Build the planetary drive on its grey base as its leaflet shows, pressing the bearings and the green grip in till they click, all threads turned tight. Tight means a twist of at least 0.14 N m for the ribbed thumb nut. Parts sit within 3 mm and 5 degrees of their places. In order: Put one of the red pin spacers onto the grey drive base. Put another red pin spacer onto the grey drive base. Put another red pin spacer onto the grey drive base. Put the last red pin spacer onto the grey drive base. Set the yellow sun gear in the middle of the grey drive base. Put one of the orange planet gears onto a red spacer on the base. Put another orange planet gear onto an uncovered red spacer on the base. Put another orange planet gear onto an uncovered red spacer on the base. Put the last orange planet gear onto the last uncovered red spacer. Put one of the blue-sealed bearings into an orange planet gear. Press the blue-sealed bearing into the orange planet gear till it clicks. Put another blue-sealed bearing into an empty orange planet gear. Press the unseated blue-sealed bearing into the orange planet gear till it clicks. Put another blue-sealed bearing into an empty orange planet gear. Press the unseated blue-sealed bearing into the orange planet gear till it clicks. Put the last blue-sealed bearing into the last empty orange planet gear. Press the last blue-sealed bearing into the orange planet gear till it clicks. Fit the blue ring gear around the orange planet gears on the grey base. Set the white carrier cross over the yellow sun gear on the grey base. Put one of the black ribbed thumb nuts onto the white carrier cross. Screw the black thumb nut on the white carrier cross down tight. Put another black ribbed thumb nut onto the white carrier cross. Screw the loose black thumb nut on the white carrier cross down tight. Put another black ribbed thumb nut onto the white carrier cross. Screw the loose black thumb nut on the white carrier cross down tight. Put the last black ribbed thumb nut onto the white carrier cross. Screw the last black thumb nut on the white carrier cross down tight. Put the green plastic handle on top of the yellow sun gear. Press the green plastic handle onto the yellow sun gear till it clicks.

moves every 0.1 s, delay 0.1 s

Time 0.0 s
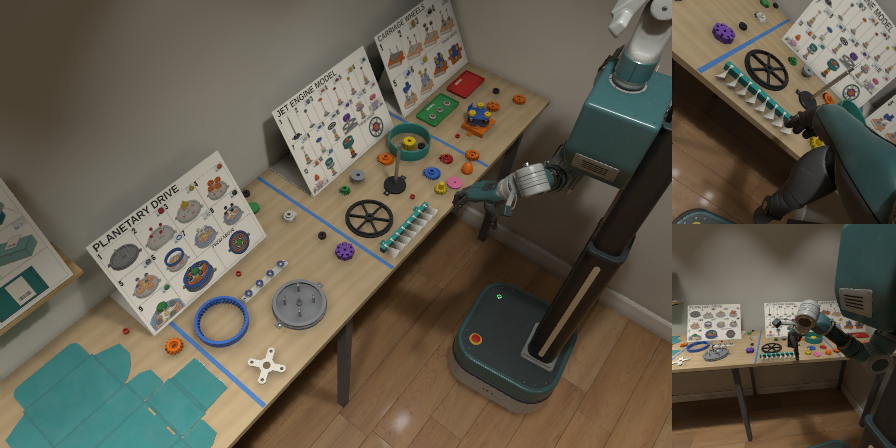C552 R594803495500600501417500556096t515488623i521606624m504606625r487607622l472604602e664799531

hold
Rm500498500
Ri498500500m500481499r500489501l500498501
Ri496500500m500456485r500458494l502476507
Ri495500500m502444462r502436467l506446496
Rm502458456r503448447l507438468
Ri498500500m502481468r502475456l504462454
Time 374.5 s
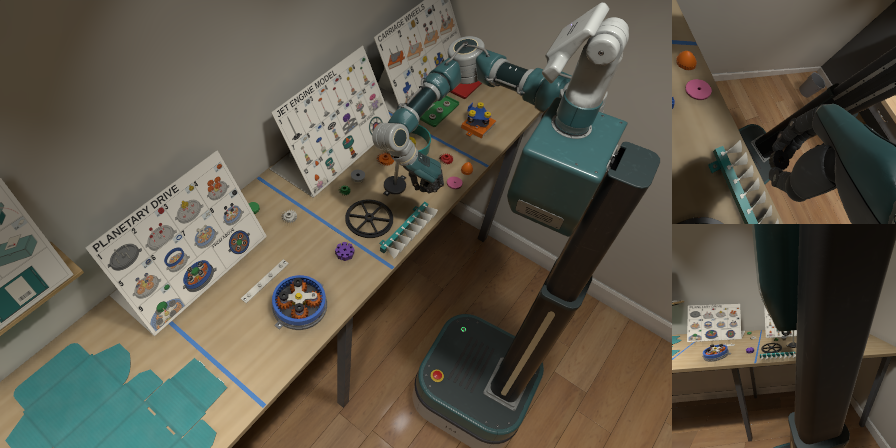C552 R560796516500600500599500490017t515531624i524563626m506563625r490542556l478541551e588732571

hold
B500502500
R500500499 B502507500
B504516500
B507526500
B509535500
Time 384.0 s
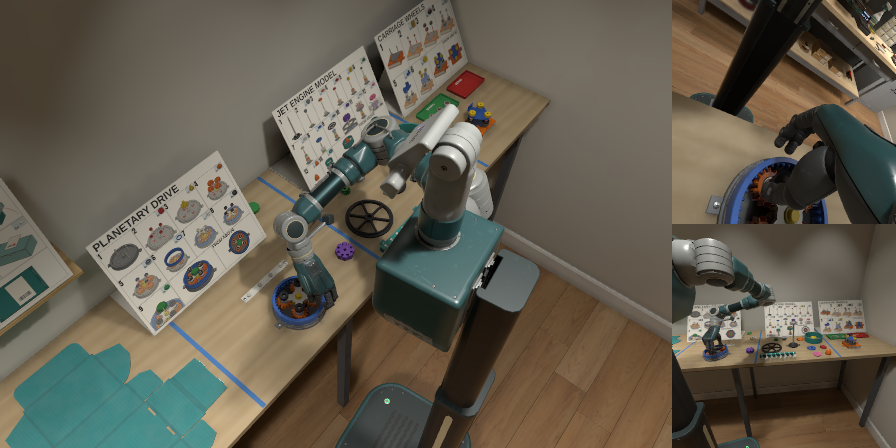C552 R489820442500600500559500419042t516512625i524570625m506570625r490540566l478539560e530747509

R493499476t496513498
R482500489t497504499
R480500503t499498500
R484500514500500500500t499496501
R492500519
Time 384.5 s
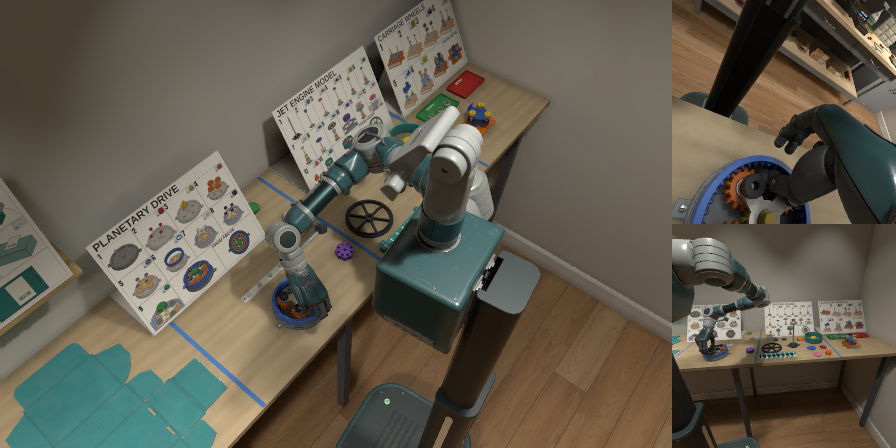C552 R484820436500600500559500419029t515526624i524570625m506570625r490540566l478539560e524749505

R501500518t500498500
R510500514t503497500
R516500508
R519500499t508501500e510497506
R519500488t508505500e504499502
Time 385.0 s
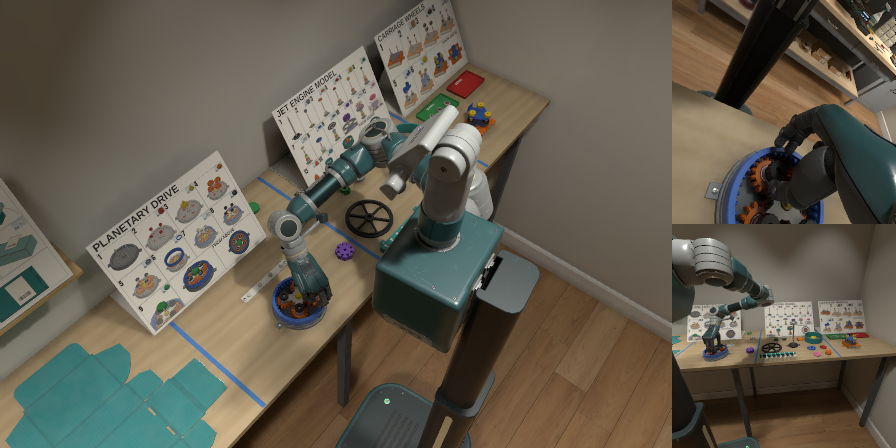C552 R486820444500600500559500420037t510518624i524570625m506570625r490540566l478539560e529748508

R515500478t506509500
R506500472t501512499
R494500476t497511499
R483500489t496503500
R480500503t497498500
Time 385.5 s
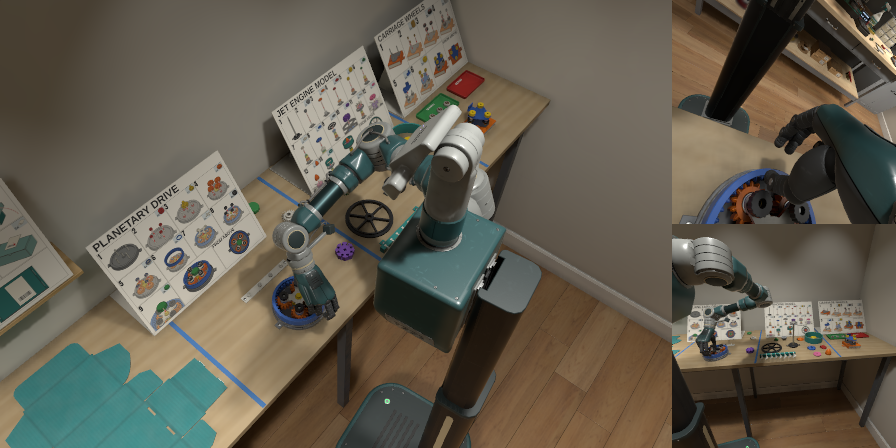C552 R489820434500600500559500420029t518526624i524570625m506570625r490540566l478539560e527749506

R484500514
R492500519t499498500
R501500518t500497500
R510500514t502496501e511494509
R516500508t505497501
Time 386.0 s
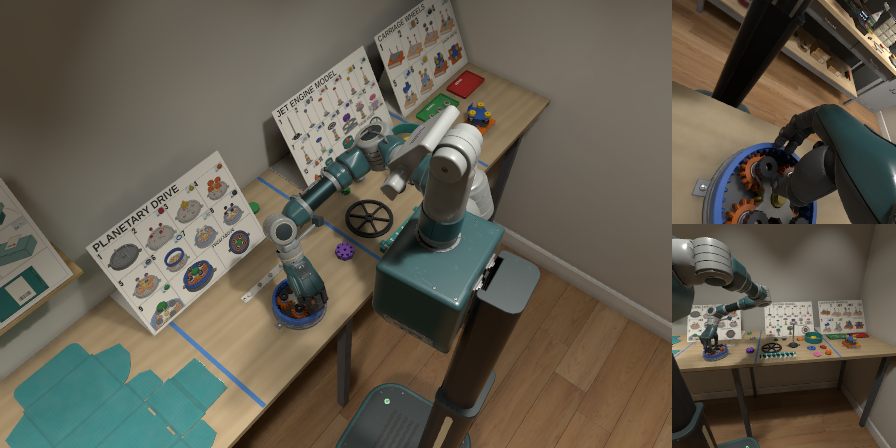C552 R483820441500600500559500420030t511525624i524570625m506570625r490540566l478539560e526748506

R519500499t507501501
R520500488t507505500
R516500479t506509499
R507501473t502512499
R494500476t498511498
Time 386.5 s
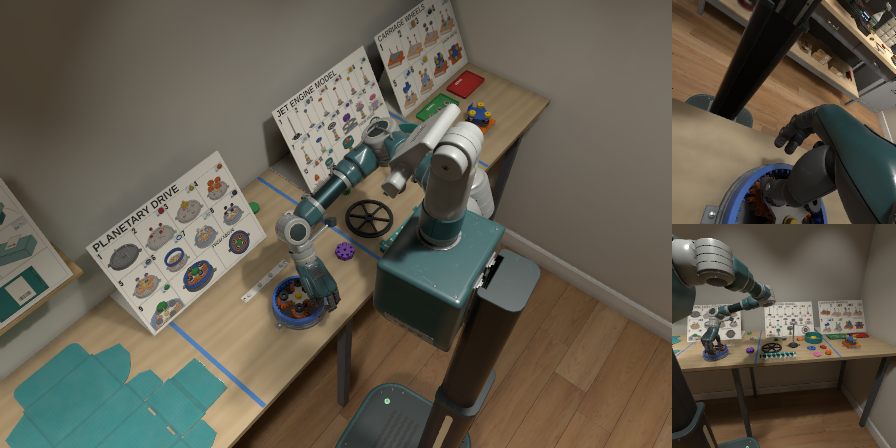C552 R491820439500600500559500419036t521519625i524570625m506570625r490540566l478539560e530748508

R483500488t496504499
R480500502t496499500
R484500514
R492500519
R502500518e507493507
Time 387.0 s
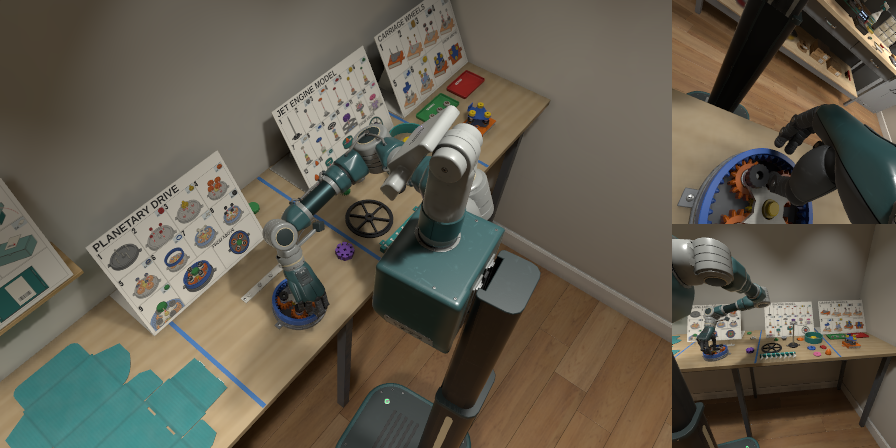C552 R483820438500600500559500420030t514525624i524570625m506570625r490540566l478539560e524749505

R510500513t502497500
R516500507t505498501
R519500499t507501500
R520500488t508505500
R515501478t506509499
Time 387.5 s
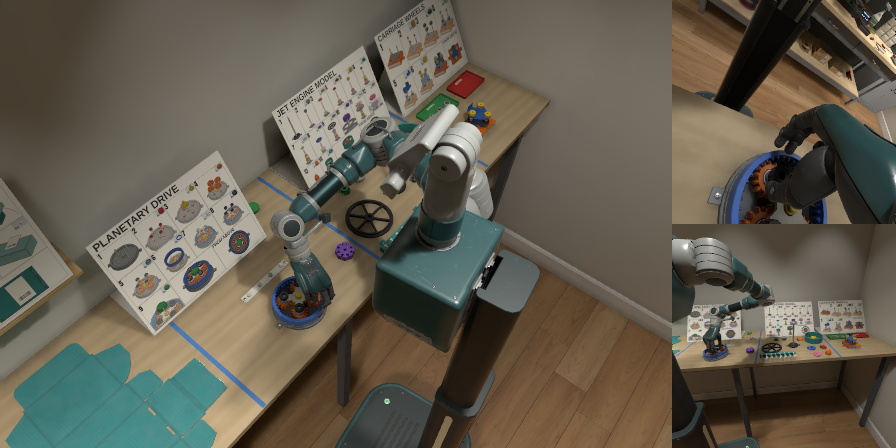C552 R487820444500600500559500420039t513516625i524570625m506570625r490540566l478539560e530747508

R506501472t502512499
R494500476t497511499
R483500488t496504500
R480500502t496499500
R485500514t497497500
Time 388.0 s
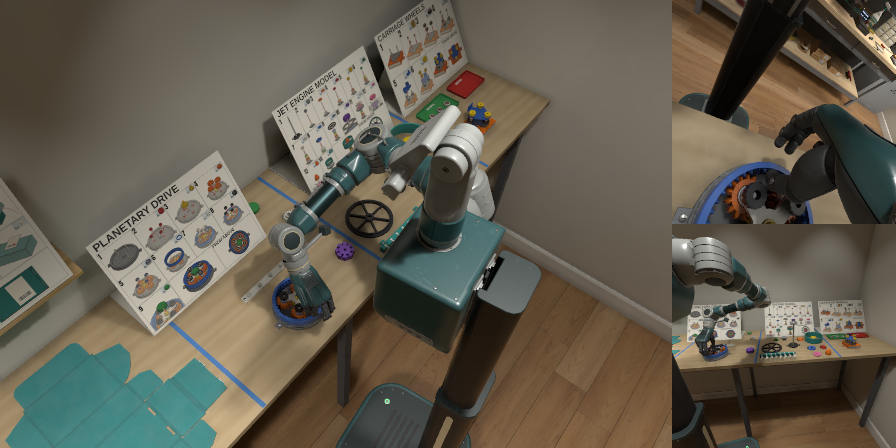C552 R486820434500600500559500420028t517527624i524570625m506570625r490540566l478539560e525750505

R493499519
R502499518e507493507
R509500514t503496501
R516500508t506497501
R519501499t508500501
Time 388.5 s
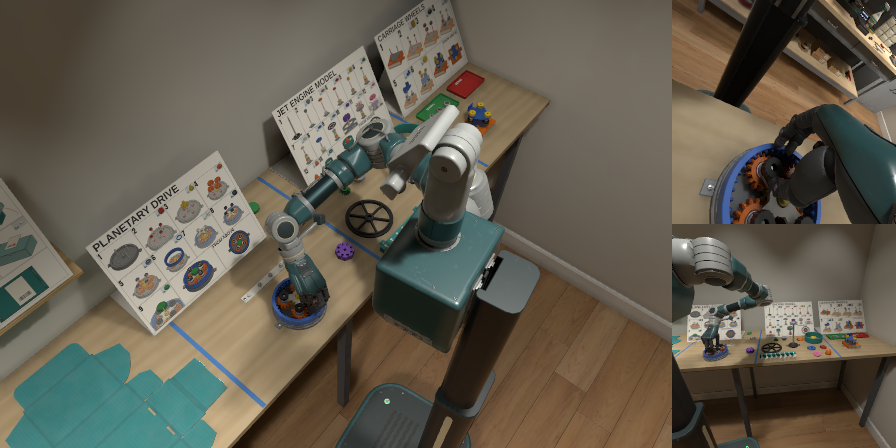C552 R485820443500600500559500420035t510520624i524570625m506570625r490540566l478539560e527747507

R520501487t508504500
R515500478t506508499
R506500473t501511499
R494500476t497510499
R483500488t496505499
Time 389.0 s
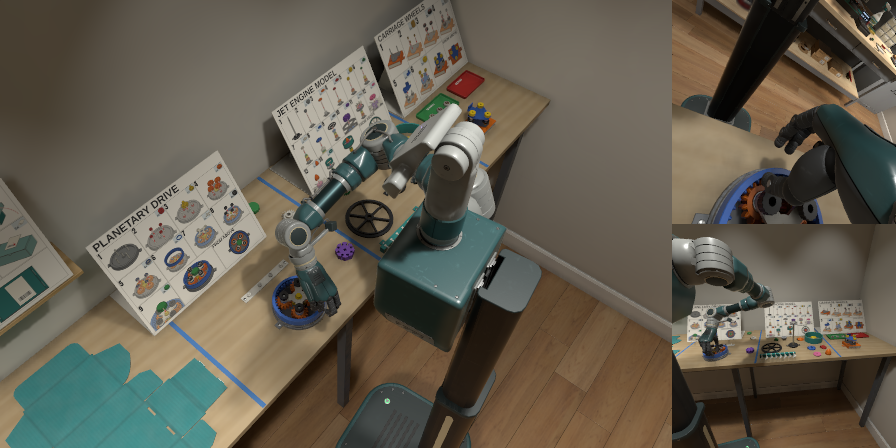C552 R491820436500600500559500419032t519523624i524570625m506570625r490540566l478539560e529749507

R480500502t497500500
R484500514t497498500
R493500519t498497500e502494504
R502500518
R510500514t502495501
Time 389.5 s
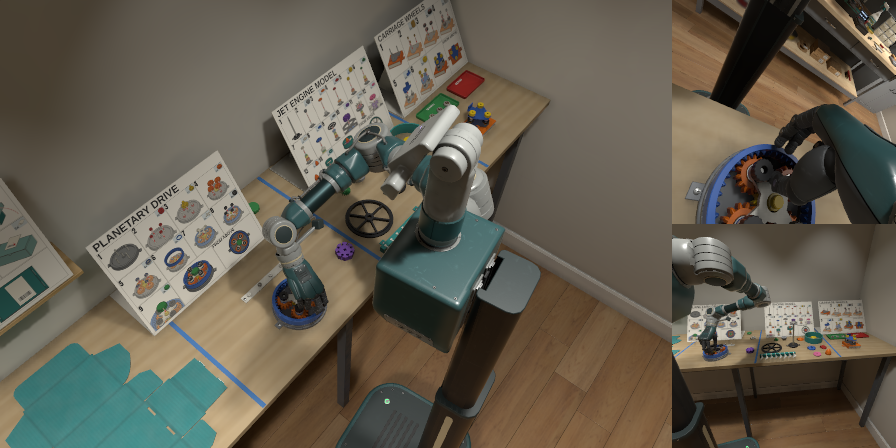C552 R483821440500600500560500420029t511526623i524570625m506570625r490540566l478539560e525749505

R516500508t506497501
R519500499t508500501
R519500487t508504500
R515500478t505508500
R506500473t501511499
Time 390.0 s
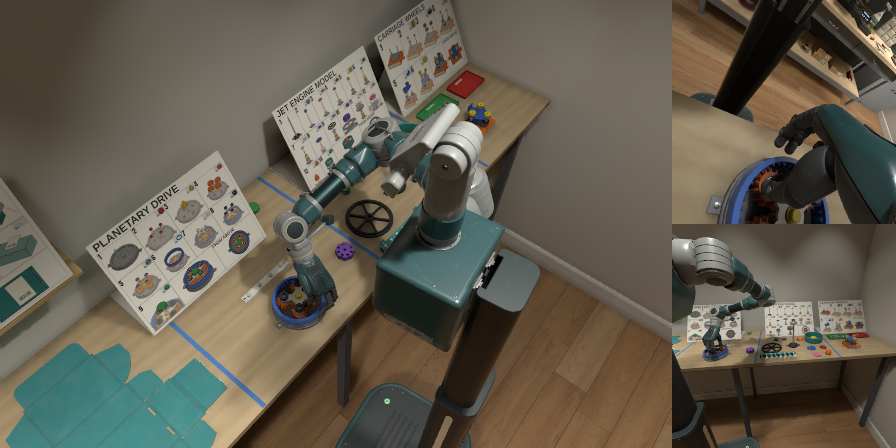C552 R490821442500600500559500419040t519515625i524570625m506570625r490540566l478539560e531748508

R495500476t497511499
R483500488t496505499
R480501502t497500500e487497494
R484500514t497498500
R493500519t498497500
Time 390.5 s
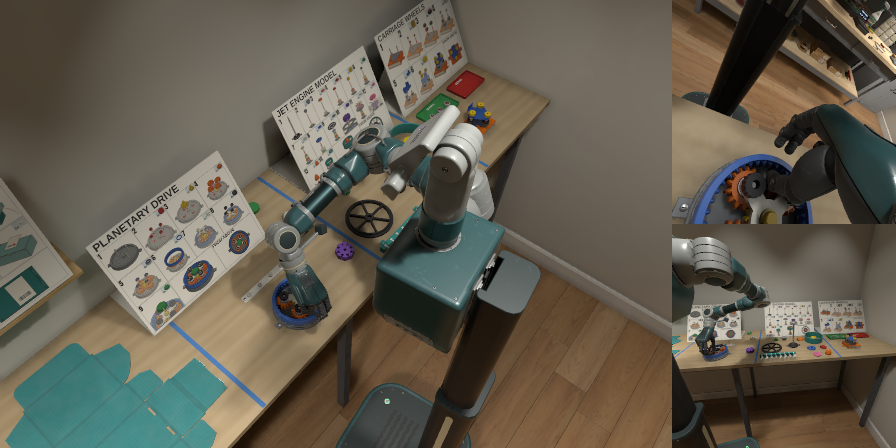C552 R484821436500600500559500420029t516526624i524570625m506570625r490540566l478539560e524749504

R502500518
R505497516
R501491514t506497501
R497492509
R497503503t502501500
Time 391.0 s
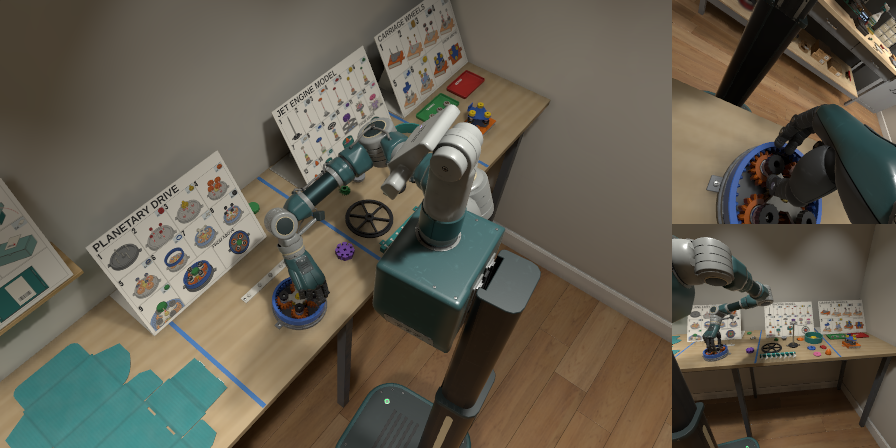C552 R484818445500600500559500420033t515522624i524570625m506570625r490540566l478539560e528747507

R499510499t500501500
R500507498
Rt499501500
hold
hold
R501501498500493500500
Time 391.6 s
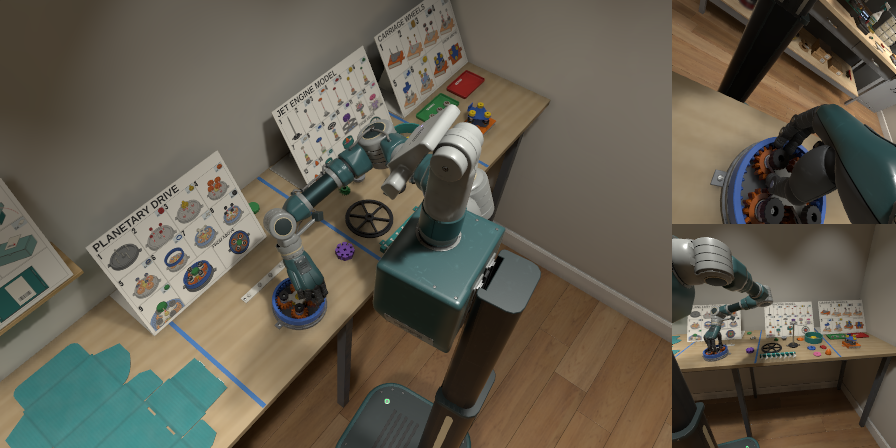C552 R483821446500600500559500420032t515523625i524570625m506570625r490540566l478539560e527748507

R501502497500485500500
R500501497501474500500e478497488
R500500498501465500500t500503500i500497500m500498500
R500500498500461500500t500505500i500495500m500495500
R500500498500462500500t500505500e474495482
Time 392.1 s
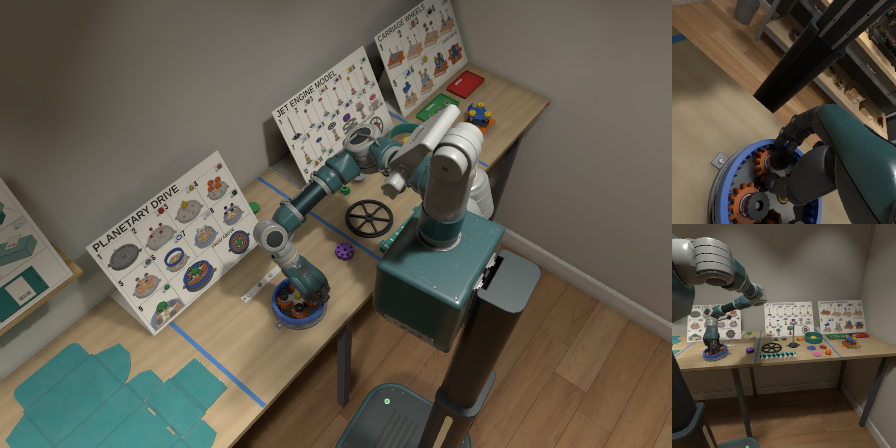C552 R483822445500600500588500452029t516525625i524569625m506569625r490540566l478539560e519747502

R499499498500470500500t498499500i500496500m500495500
R500499497500481500500t497509498i499496499m500497499r500500499l501501499
R500500497500499500500t497520493i499491497m500492496r500500497l501500497
R500500497500516500500t497531488i498486495m500486494l501500497
R501500497500535500500t497529488i498486495m500486494r500500497l501500497e521503516
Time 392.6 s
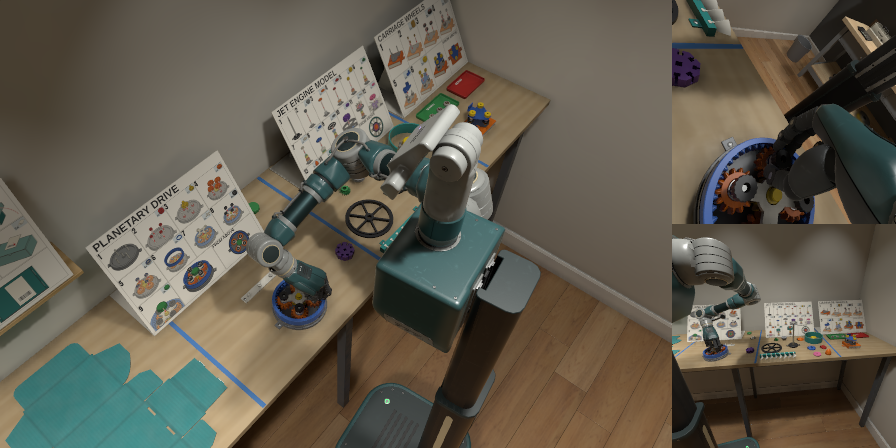C552 R483822446500600501598500481015t521534623i524563625m506565625r490540564l479539558e511746497

R502499497500548500500t498523491r500500497l501500497
R502499497500554501500i498488496r500500497
R501499497500556501500t498521492i498490497m499489495r500500497l500500498e546504525
R501499497500556500500t498516494i498494498m500492497r500500497l500500498
R500499497500555500500t497510496i499497499m500495498l500500498
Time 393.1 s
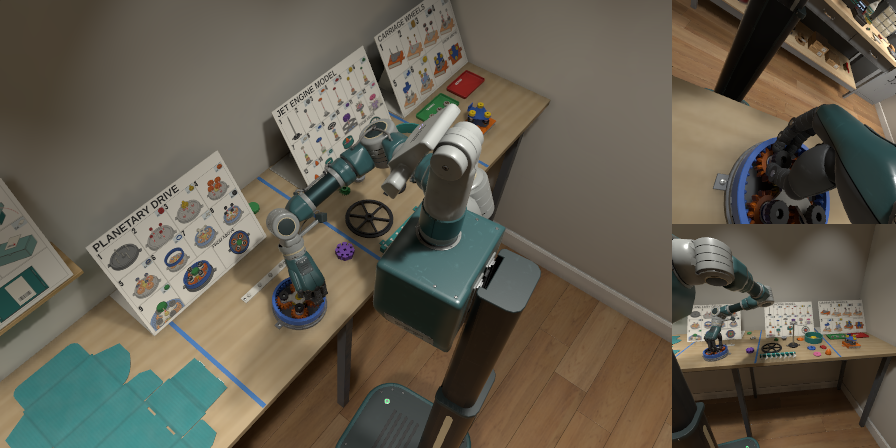C552 R484822446500600501546501411014t521533623i524562624m506564624r491540560l479539554e529748507

R500499498500553501500t497507498i499498500m500497499r500501497l500501498e546498517
R500499498500552501500m500496499
R500499498499550501500t499508498m500496499l500501499e541502508
R500499498499547500500r499501499l500501499e545520498
R500499499500541500500t500504499i500499500m500498499r500501500e541528492
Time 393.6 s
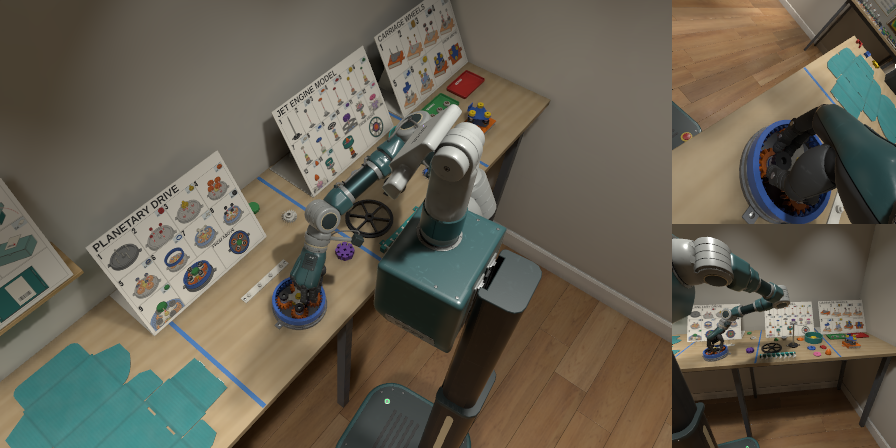C552 R484822446500600501462501407017t519532624i523562625m506565625r491541557l479540552e552748515

R499500500501532501500t501501500i500501500m499499499r500500501l500500501
Rt501499500i500502500m499498499r500499501l500499501
R497501503501496500500t501498500i500503500m499498499r500499500
R498501503501478500500t500498500i500504500m499499499
R499501500500466500500t500497500i500504500m499502500e473482506
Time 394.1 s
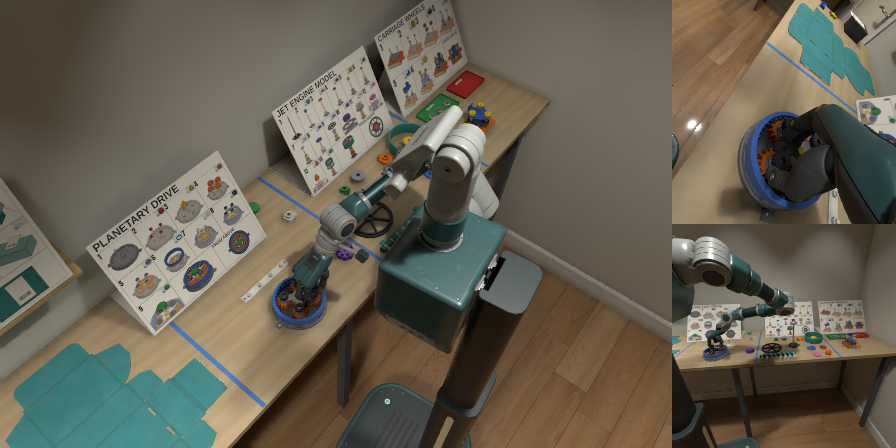C552 R484822446500600500432500427020t519530624i523564625m506566625r490540557l478540552e562756513

R500501499500459500500i500503500
R500500498500453499500m500502500
R501500498500448499500m500503500
R500500498500446500500t499499500i500501500m501501500r500500502l501500502
R499499498500445500500t497498500
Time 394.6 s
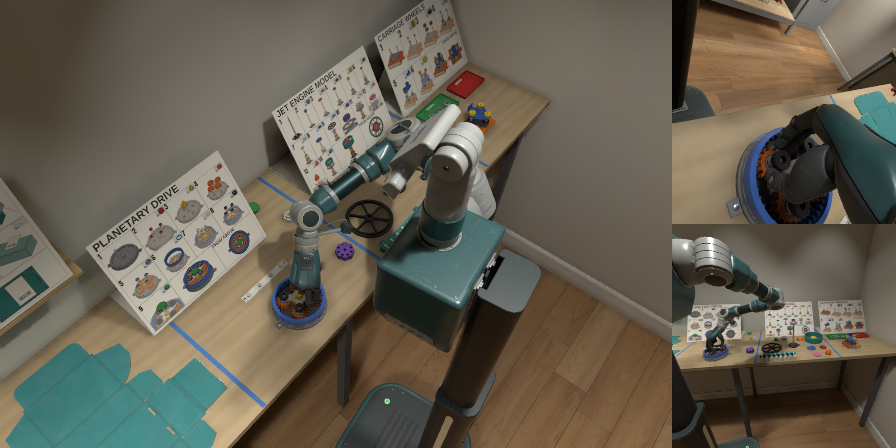C552 R484822446500600500508500400026t519528624i523568625m506569625r491540557l478540552e545751512

R499499498500445500500t497497500r500501505l501499505e450497480
R499500498500445499500t497501500i501499500m500499500r499500507l500499506
R500500499501445499500t498503500i501493500m500493500
R500500499501447500500t499509500i500491500m500491500e460492476
R500499499501457500500t500506499i499498499m500498499r500500501
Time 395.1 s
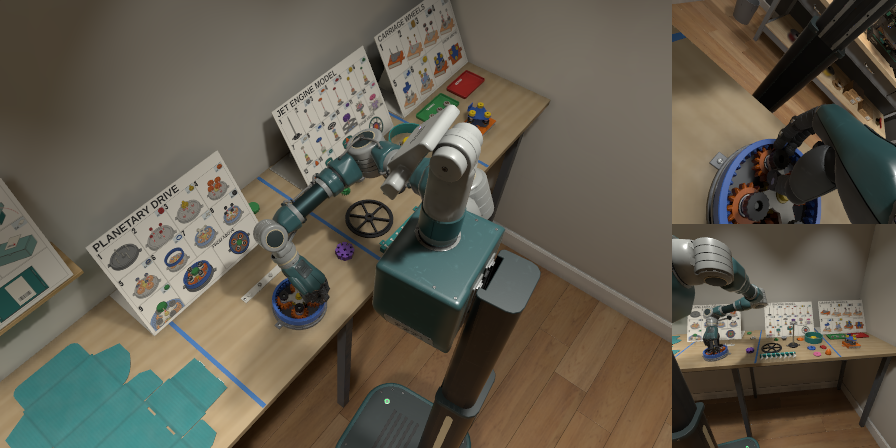C552 R483822445500600499589500454023t517527624i524565625m506565625r490540565l479539559e521750502

R499500498501471500500t499518495i498495498m500495497r500501498l501501498
R499500498501491500500t498530488i498489495m499489494r500500497
R500500498500510500500t497532486i498486495m499486494r500500497l501500497
R501499498500529500500t496528487i498484494m499484493r500500497l501500497
R502499497501543500500t497526488i498484495r500500497e528505519
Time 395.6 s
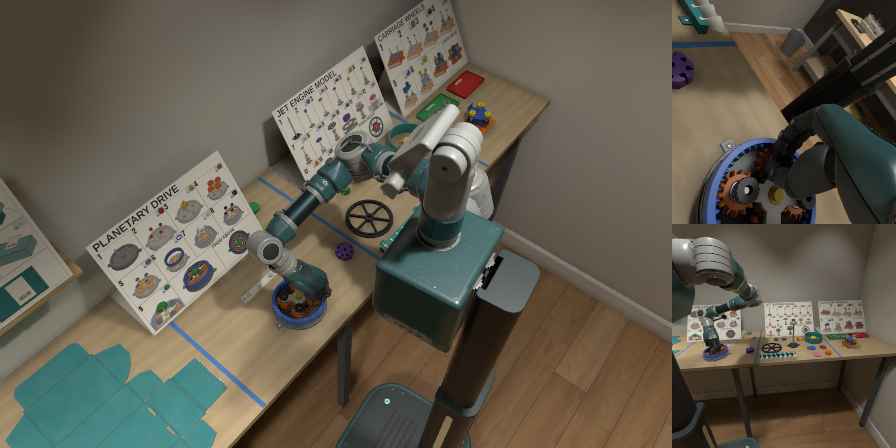C552 R483822446500600500596500474013t522536622i523564624m505565624r490540563l479539557e514749497

R502499497501549500500m500484493l500500498
R501499497500550500500r500501497l500500498
R501499497500550501500e542503521
R501499498500550501500t498528487r500501497l500501498
R500499498500550500500
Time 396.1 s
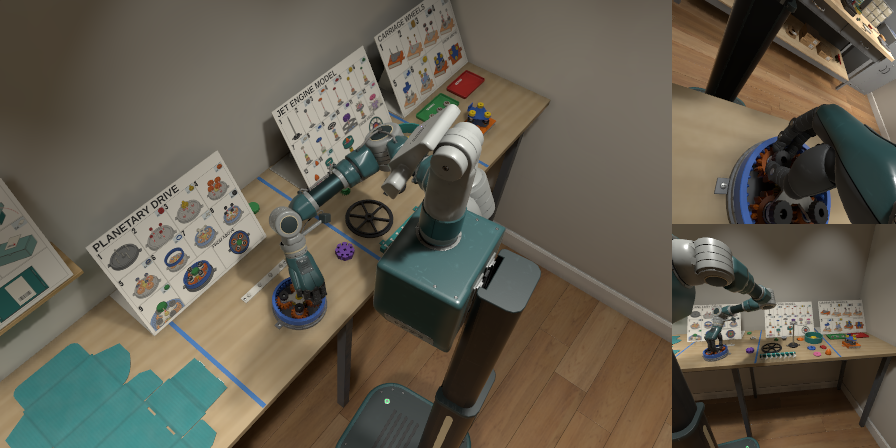C552 R484822446500600500549500413013t522535623i523562625m505563624r490541559l479539554e532751508

R500499498500549500500
R500499498500548500500i498487495r500501499l500501499e540495512
R500499498500547501500e538499507
R499499498500539501500t504530486i498489496r500501499l500501499e534508501
R498499499500528501500t507530486i498490496m500482492r500501499l500501499
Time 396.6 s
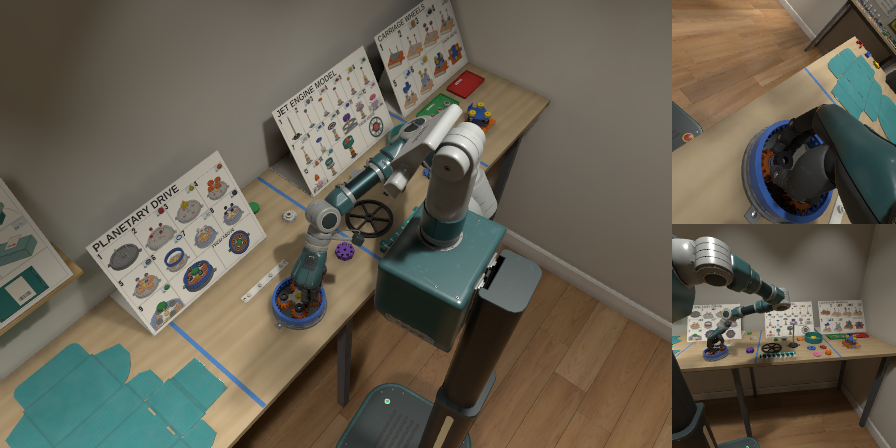C552 R485822446501600500456500410014t514533623i524559624m506566625r490542557l478541552e554751514

R496499501501516501500t507531486i498490497m499478491
Rt500523489m499477490
R497500505t495514493i498490496m499483493
Rt494511495i498489496
Rt494510496i499489496m499486494
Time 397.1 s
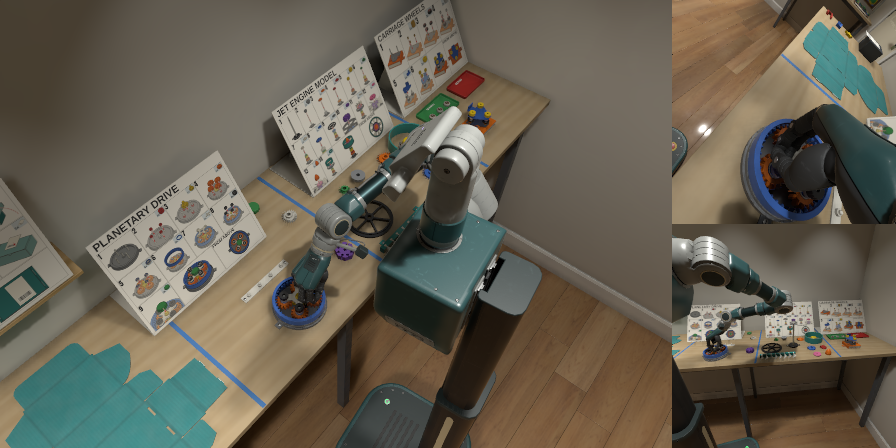C552 R484822444500600499440499420000t525551618i522557624m506560625r490543556l478542551e560754513

Rt493504498i500493497m499490495r500500501l501499501
Rt492488504i500502500m500500499r500499504l501497503
Rt491475506i500510501m500508500r500498509l501498507
Rt490473506i500511501m500509500l500499504
Rt488468506m500509500l500500503
Rt485466506m500504500l500500502
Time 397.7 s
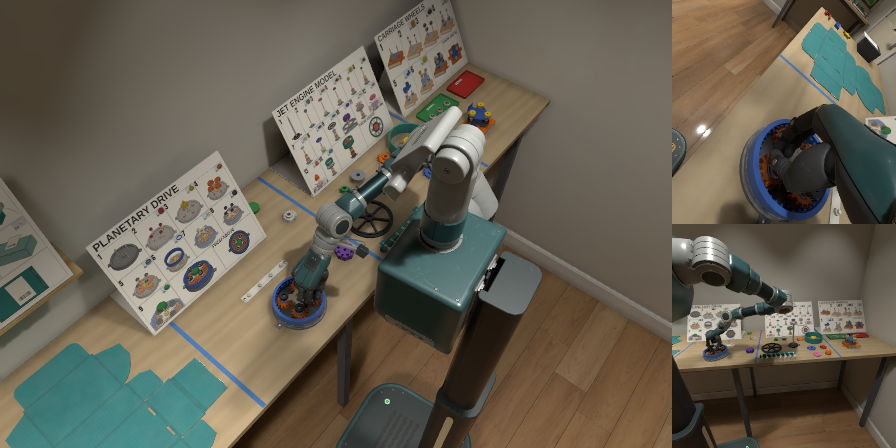C552 R484821444500600498439498421005t525546619i523566625m506567625r490541563l479540557e560754513

Rt485473502m500501500r500499501
Rt497496501l500500502
Rt503507500
Rt505511500
hold
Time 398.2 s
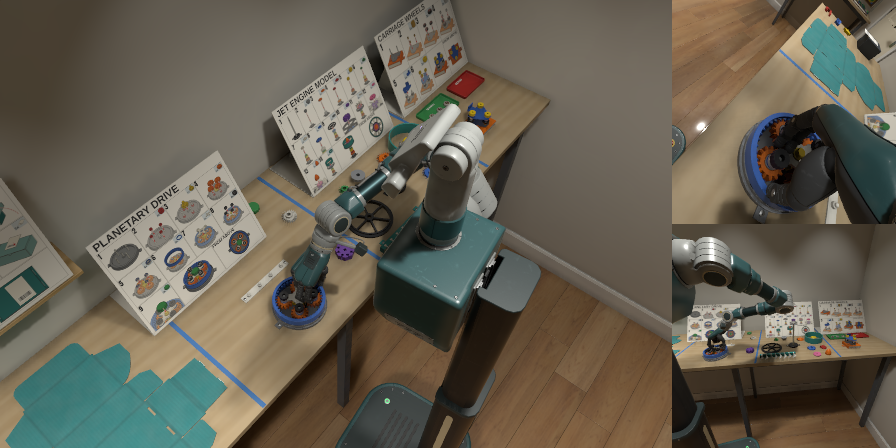C552 R484822446500600500439500421042t510514625i524570626m506571625r490540566l478539559e560754514

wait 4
R501501499
hold
hold
R500500499500492500500m500499501
R500500498500483500500
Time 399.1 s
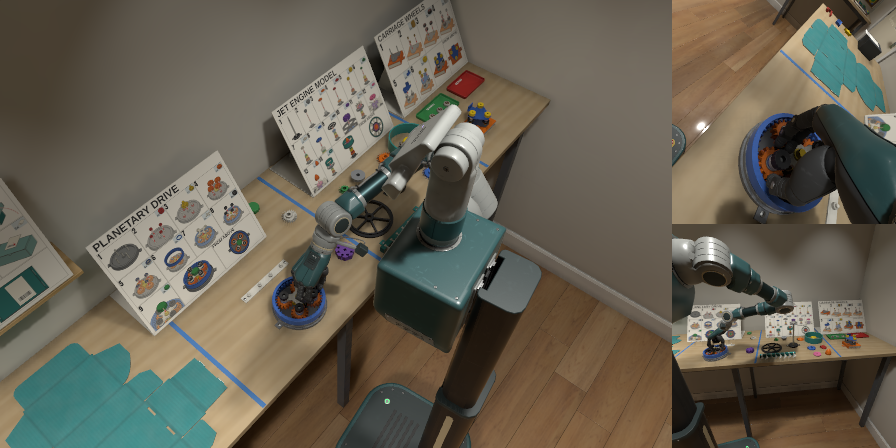C552 R484822446500600500440500420032t515523624i524570626m506571625r490540566l478539559e560754514

R499501498501470500500
R499501498501459499500t500502500i500496500m500498500
R499500498500454499500t500508500i500491500m500495500
R499498498499455500500t500511500i500494500
R500499498499465500500t500504500i500494500m500495500
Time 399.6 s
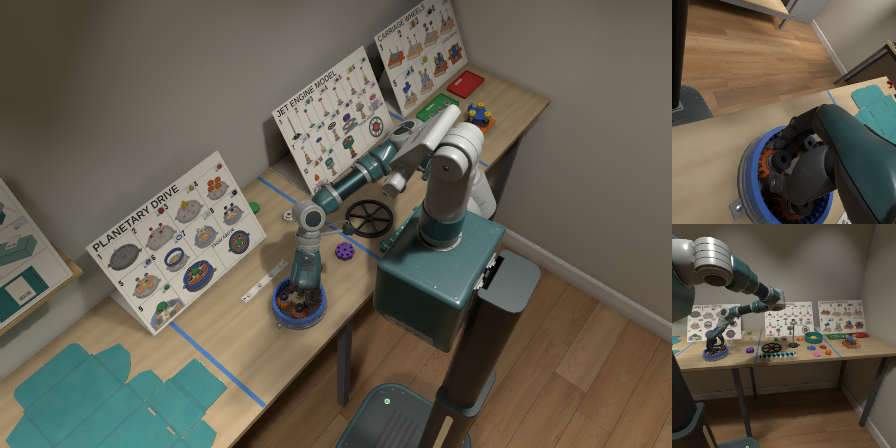C552 R484822446500600500502500400023t515527624i524565626m506566625r490540566l478539559e547752512

R500499499500476500500t500499500m500499500
R500500499500487500500t500512496i499492497m500494497r500501499l501500499
R500500499501497500500t501525491i498487495m500489495r500500497l501500497
R500500499501508500500t501525491
R500499499500518500500r500500497
